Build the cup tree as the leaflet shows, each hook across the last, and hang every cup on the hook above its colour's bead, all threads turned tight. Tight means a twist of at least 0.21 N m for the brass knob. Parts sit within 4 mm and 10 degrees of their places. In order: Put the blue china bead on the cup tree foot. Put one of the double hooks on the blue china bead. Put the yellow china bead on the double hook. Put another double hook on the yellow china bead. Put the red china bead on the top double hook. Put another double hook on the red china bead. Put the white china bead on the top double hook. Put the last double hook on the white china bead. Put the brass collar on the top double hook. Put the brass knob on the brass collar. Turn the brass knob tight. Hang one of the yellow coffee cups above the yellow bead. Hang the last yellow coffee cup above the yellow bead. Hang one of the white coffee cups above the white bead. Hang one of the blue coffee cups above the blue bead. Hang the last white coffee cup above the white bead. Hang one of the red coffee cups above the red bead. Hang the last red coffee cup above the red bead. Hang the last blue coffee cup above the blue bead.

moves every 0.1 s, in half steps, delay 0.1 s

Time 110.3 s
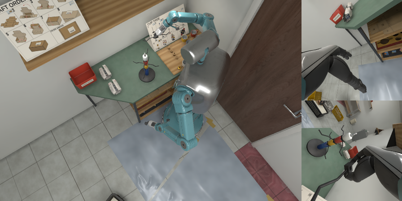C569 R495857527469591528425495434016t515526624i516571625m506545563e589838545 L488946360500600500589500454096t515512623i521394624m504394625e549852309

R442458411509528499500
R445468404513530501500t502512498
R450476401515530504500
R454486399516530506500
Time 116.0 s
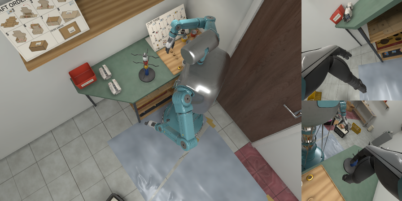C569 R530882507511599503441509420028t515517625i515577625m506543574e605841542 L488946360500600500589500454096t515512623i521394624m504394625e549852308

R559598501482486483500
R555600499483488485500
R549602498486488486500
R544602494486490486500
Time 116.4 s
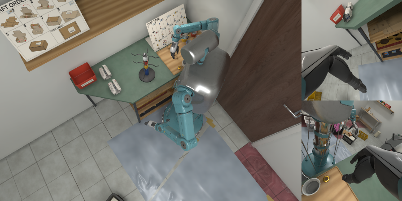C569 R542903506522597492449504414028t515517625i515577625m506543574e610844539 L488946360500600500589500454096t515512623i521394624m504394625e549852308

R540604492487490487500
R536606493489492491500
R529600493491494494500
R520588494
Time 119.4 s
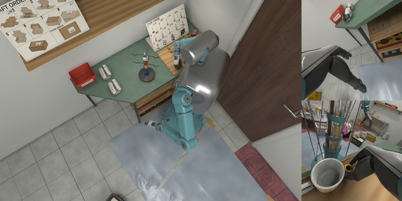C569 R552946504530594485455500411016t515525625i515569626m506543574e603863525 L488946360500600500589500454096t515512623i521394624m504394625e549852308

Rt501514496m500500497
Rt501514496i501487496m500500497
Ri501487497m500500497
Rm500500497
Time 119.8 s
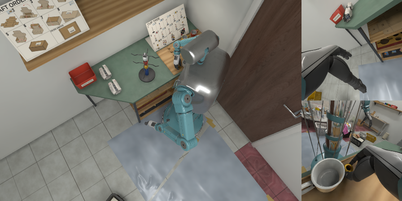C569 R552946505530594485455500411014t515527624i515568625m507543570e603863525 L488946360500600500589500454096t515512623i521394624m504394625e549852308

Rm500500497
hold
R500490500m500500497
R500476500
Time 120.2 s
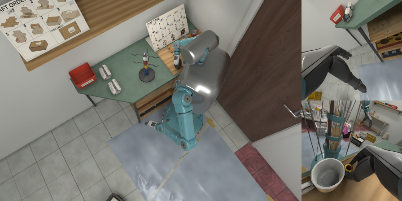C569 R552946504530594485455500411014t515527624i515568625m507543567e603863525 L488946360500600500589500454096t515512623i521394624m504394625e549852308

R500458500m500500497
R497442499
R487426499
R473412496498504501500t501513497i502486496m500501499
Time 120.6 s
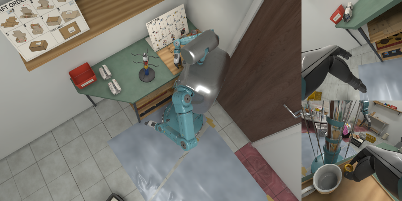C569 R551936504530594485455500411014t515527624i515568625m507543564e607858529 L488946360500600500589500454096t515512623i521394624m504394625e549852308

R461404492498508501500
R454402492497510499500
R449402493496510501500
R451402495497510502500
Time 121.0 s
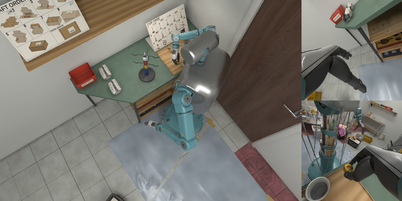C569 R543916503529594482450499413015t515526624i515568625m507544563e606853534 L488946360500600500589500454096t515512623i521394624m504394625e549852308

R451402495497510502500
R451402495497510499500
R451402495497508499500
R451402495498508501500
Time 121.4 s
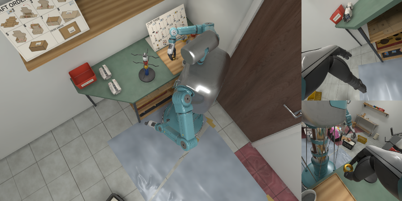C569 R532896502527594479444498417015t515526624i515568625m507544563e600850537 L488946360500600500589500454096t515512623i521394624m504394625e549852309

R448404494498508501500
R445404494498508501500
R440408492500508500500
R436412490500508500500
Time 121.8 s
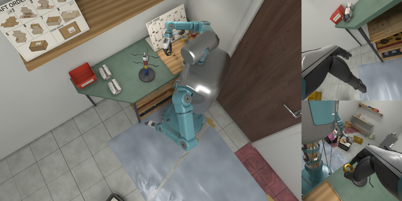C569 R521875500525594477439497420015t515526624i515568625m507544563e588847539 L488946360500600500589500454096t515512623i521394624m504394625e549852309

R428420486499506498500
R421426483499506498500
R413434479
R409444477502504499500
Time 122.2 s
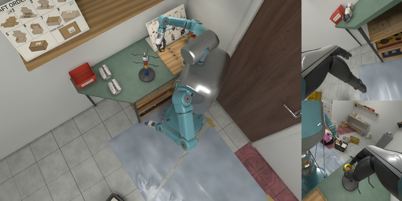C569 R506859497525594476436497423015t515526624i515568625m507544563e568843538 L488946360500600500589500454096t515512623i521394624m504394625e549852309

R404456473503504501500
R402466472503504501500
R407478473503504501500
R418492475502504499500
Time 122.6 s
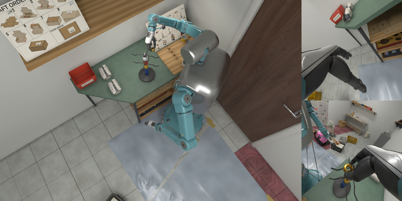C569 R486850492526594476434499425015t515526624i515568625m507544563e548836530 L488946360500600500589500454096t515512623i521394624m504394625e549852309

R437506482
R461516488503502501500
R479516495
hold
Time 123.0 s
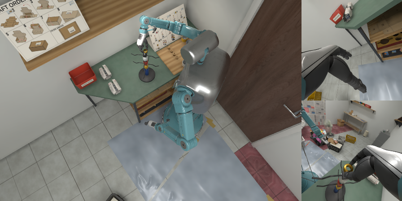C569 R474852488526594477433501426015t515526624i515568625m507544563e541834525 L488946360500600500589500454096t515512623i521394624m504394625e549852309

hold
R500502500
hold
hold
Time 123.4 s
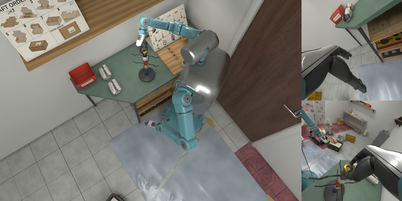C569 R474852488526594477433501426015t515526624i515568625m507544563e541834525 L488946360500600500589500454096t515512623i521394624m504394625e549852308

hold
R501512502497500499500
R499526503496500498500
R498536501496500498500
R499536498499500498500
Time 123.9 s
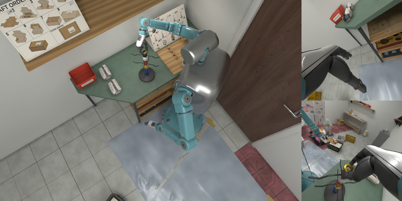C569 R474856488526593476433500426015t515526624i515568625m507544563e542836524 L488946360500600500589500454096t515512623i521394624m504394625e549852308

R500532500
R500522500
R500512500
hold
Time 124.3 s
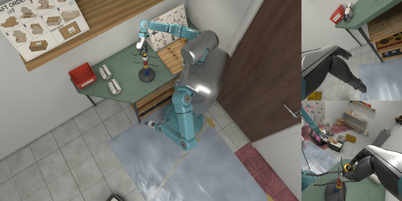C569 R474862488527593475433500426015t515526624i515568625m507544563e542838524 L488946360500600500589500454096t515512623i521394624m504394625e549852308

hold
hold
Rt501507499i501493499
Rt501500500i500499500
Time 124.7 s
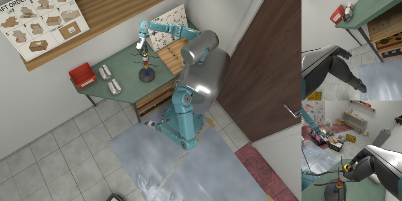C569 R474862488527593476433500426015t515526624i515568625m507544563e542838524 L488946360500600500589500454096t515512623i521394624m504394625e549852308

Rt500499500i500501500
Rt500499500i500501500
Rt500498500i500502500
Rt500498500i500503500
Rt500497500
Rm500499504
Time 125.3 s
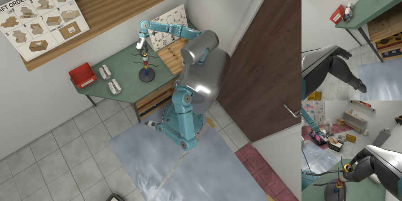C569 R474862488527593476433500426020t515523625i515571625m507544563e542838524 L488946360500600500589500454096t515512623i521394624m504394625e549852308

Rm500500506
Rm500500506
R498496501t500495500i500504500m500500506
R498486504t500494500i500506500m500500505
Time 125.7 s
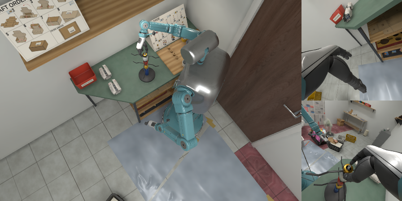C569 R474862488527593476433500426022t515521625i515573625m507544569e542838524 L488946360500600500589500454096t515512623i521394624m504394625e549852308

R494476506
R491468508m500500502
R488468508
R493476507
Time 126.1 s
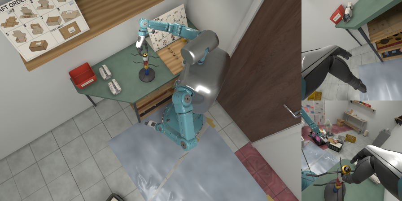C569 R472856489527593475433500426030t515516625i515578625m507544574e540835524 L488946360500600500589500454096t515512623i521394624m504394625e549852308

R496484505
hold
hold
hold
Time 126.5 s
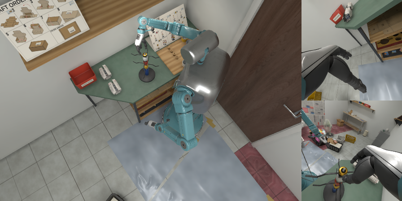C569 R472854490527593476433500426030t515516625i515578625m507544574e539833524 L488946360500600500589500454096t515512623i521394624m504394625e549852308

Rt500499500i501502500m500500501
Rt500493501i502508501m499501512
Rt500484501i505518501m498510532
Rt501478499i506520500m499538546
Rt501480498i506518498m501559537
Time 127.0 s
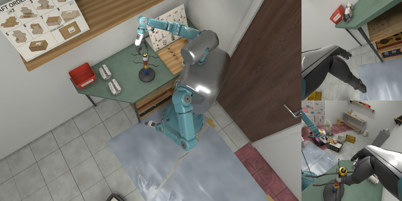C569 R472854490527593476433500426059t515501626i519596627m505554607e539833524 L488946360500600500589500454096t515512623i521394624m504394625e549852308

Ri504510497m502545518
Rt500494498m501526502
Rm500512499
hold
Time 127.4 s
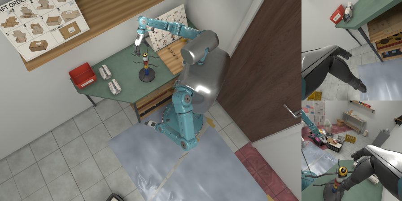C569 R472854490527593476433500426096t516489623i523602626m506603625e539833524 L488946360500600500589500454096t515512623i521394624m504394625e549852308

Ri501504499m500504500
hold
hold
hold
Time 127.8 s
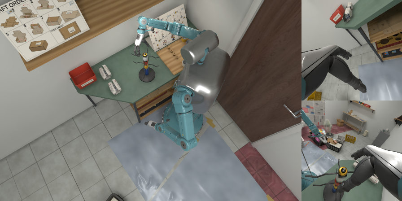C569 R472854490527593476433500426096t515488623i524605625m506606625e539833524 L488946360500600500589500454096t515512623i521394624m504394625e549852308

R504486502497502499500t500504501i500498500m500498500
R516472506494506502500t500513502i500493501m500492501
R543468514491508501500t500518501i500488500m500487500
R570476525488510501500t500515501m500488500e568522548
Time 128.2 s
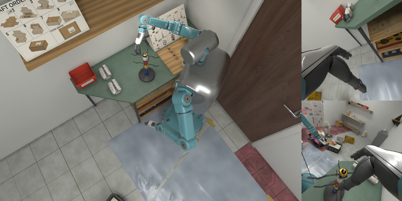C569 R475849491525592471430497428083t515499624i523596627m506599625e543834527 L488946360500600500589500454096t515512623i521394624m504394625e549852308

R590490533487512502500t500512500m500488500
R601502536488514501500t500513500i500494499m500488500
R605514538489514498500t500507500i500489500m500488500
R604520536489514498500t500505500i500487500m500488500
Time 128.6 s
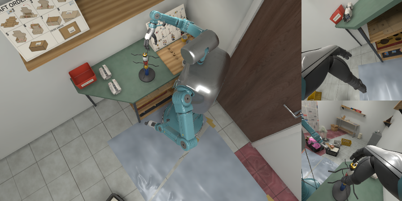C569 R495849498521590462424491436055t515514624i524586625m506583625e565841537 L488946360500600500589500454096t515512623i521394624m504394625e549852309

R602526537493516497500t500503500i500494500m500495500
R601528538495518496500i500495500m500496500
R597534541498520497500t500499500i500499500m500499500
R594538540499522496500t500503500i500497500m500497500
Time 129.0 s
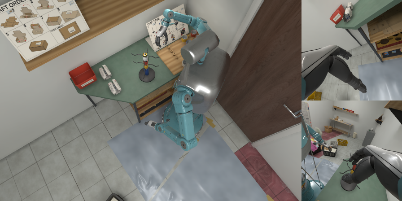C569 R516855506517588456416490447046t516516624i524578625m506577625e593843542 L488946360500600500589500454096t515512623i521394624m504394625e549852309

R580536533504520495500t500501500m500499500
R566534526507518496500t500504500m500498500e603438503
R556534523507518496500t499500500m501500500
R552534520508516497500e578448491
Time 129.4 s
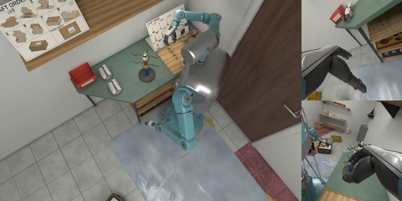C569 R531862513512589457409493460042t515519624i524576625m506575625e616831543 L488946360500600500589500454096t515512623i521394624m504394625e549852309

R549536515508514497500t500499500m500501500e563496475
R546536515508514497500e553538460
R550540517509516496500e555552449
R562552521515520497500
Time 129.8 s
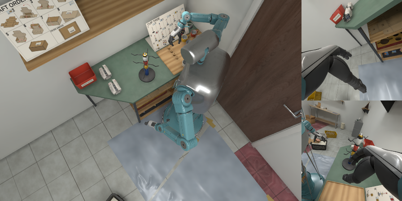C569 R540870516509592461405497470043t515518624i524576625m506576625e629835535 L488946360500600500589500454096t515512623i521394624m504394625e549852309

R575564522518524498500
R579572521518526498500
R580576519519524497500
R577578518519522497500
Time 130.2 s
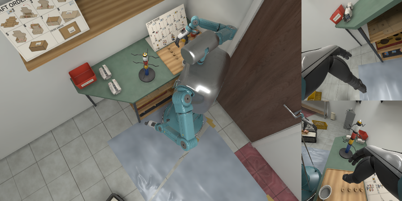C569 R556884521504596472401500487043t515518624i524576625m506576625e644845515 L489946360500600500589500454096t515512623i521394624m504394625e549852308

R573580516518520498500
R572582514518520498500
R571582512518520498500e526520396
R567584510518520498500e511528394
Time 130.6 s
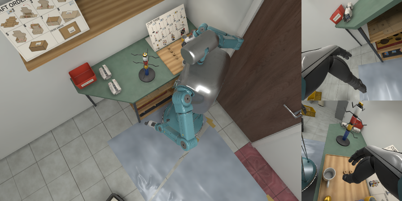C569 R572901525502599484400502503043t515518624i524576625m506576625e653848494 L488946360500600500589500454096t515512623i521394624m504394625e549852309

R563588508517518500500e503524404
R558590507517518500500e499516419
R552590506516518499500e493514432
R541582506513514498500e488516453
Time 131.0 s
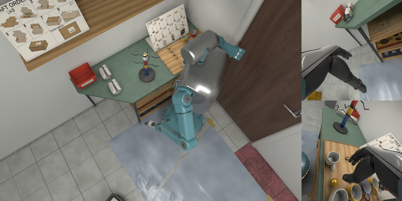C569 R584920527500600496401501516043t515518624i524576625m506576625e653852476 L488946360500600500589500454096t515512623i521394624m504394625e549852309

R527570504510510501500e485518471
R514552503e488516486
R506534501
R501518502
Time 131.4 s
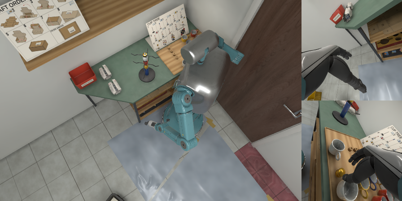C569 R588932528500600500402500521043t515518624i524576625m506576625e650856473 L488946360500600500589500454096t515512623i521394624m504394625e549852309

R500506500
hold
hold
R500502500
R500512500
